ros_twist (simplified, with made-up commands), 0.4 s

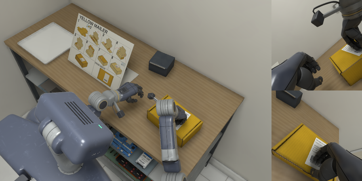R 541 -21 956, -13 3 -99, 98 -11 -13, 21, tips 15 28 124, 21 64 125, 4 63 124, -13 67 122, -27 68 109. L 516 166 1013, 48 -10 -87, -85 19 -49, 17, tips 15 -31 124, 21 -63 125, 4 -63 125, -12 -64 122, -28 -65 109. Base. Camera -76 -316 2011, 48 40 -78, 64 -77 0

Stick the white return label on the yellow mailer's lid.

right_twist: {linear: {x: -0.035, y: 0.005, z: 0.000}, angular: {x: 0.00, y: 0.03, z: -0.01}}
right_gripper: {position: 0.020}
right_thumb: {thumb_x: 0.000, thumb_y: 0.000, thumb_z: 0.000}
right_index: {index_x: 0.000, index_y: 0.003, index_z: 0.001}
right_middle: {middle_x: 0.000, middle_y: 0.005, middle_z: 0.000}
right_ring: {ring_x: 0.000, ring_y: 0.000, ring_z: 0.000}
right_little: {little_x: 0.000, little_y: 0.000, little_z: 0.000}
left_twist: {linear: {x: 0.068, y: 0.139, z: 0.019}, angular: {x: 0.08, y: 0.45, z: -0.09}}
left_gripper: {position: 0.017}
left_thumb: {thumb_x: 0.000, thumb_y: 0.000, thumb_z: 0.000}
left_index: {index_x: 0.000, index_y: 0.000, index_z: 0.000}
left_middle: {middle_x: 0.000, middle_y: 0.000, middle_z: 0.000}
left_ring: {ring_x: 0.000, ring_y: 0.000, ring_z: 0.000}
left_little: {little_x: 0.000, little_y: 0.000, little_z: 0.000}
cmd_vel: {linear: {x: 0.000, y: 0.000}, angular: {z: 0.000}}
